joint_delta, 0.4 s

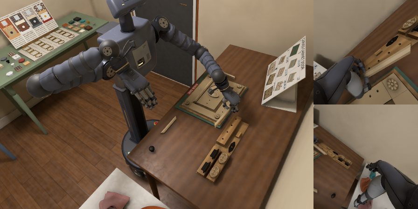R joints -4 110 42 126 102 -81 48, 391 -300 455, 1 0 -100, 100 0 1, 96, tips 15 -12 123, 21 106 124, 4 106 125, -13 107 122, -28 104 102. L joints 43 30 -51 94 26 -73 43, 599 145 76, 1 0 -100, -100 7 -1, 4, tips 18 -33 106, 19 -59 108, 6 -45 63, -10 -42 56, -22 -41 51. Torso joints 767. Base. Camera 863 -704 1052, -49 49 -72, 78 61 -11

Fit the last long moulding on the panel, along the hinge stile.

R507495502505502493502500t500500500 L498504501509499496503496t501493497i501509495m500500500r500500500l500500500 B493500500
